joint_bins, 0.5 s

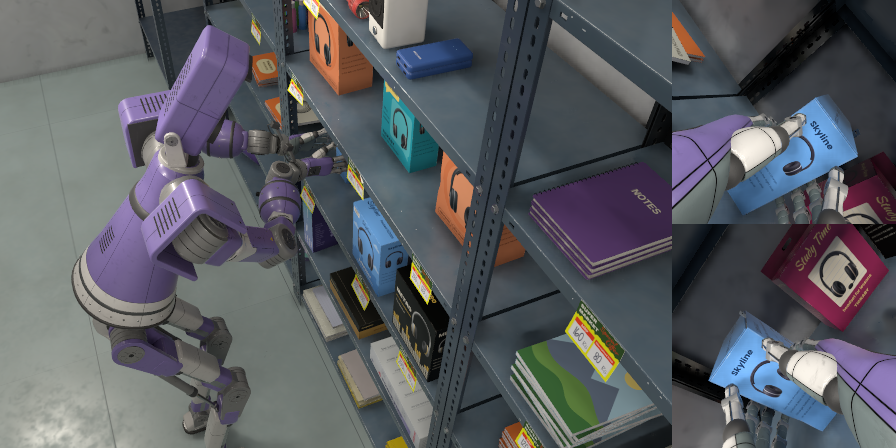R joints 65 -16 -73 64 -37 -50 172, 546 304 127, 49 86 -14, 83 -51 -24, 35, tips 68 88 87, 32 133 107, 6 143 112, -21 134 107. L joints 23 56 -18 106 2 -14 144, 557 277 126, 63 -75 -19, -73 -66 20, 35, tips 69 -88 86, 32 -134 106, 6 -142 113, -21 -134 107. Torso joints 434. Base. Camera -59 -1254 1467, 27 65 -71, 92 -38 0

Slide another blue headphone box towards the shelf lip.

101 181 111 228 128 88 110 52 128 128 128 128 127 129 128 126 129 128 127 130 71 97 153 190 82 91 131 51 128 128 128 128 130 129 128 129 129 127 129 129 128 128 128 128
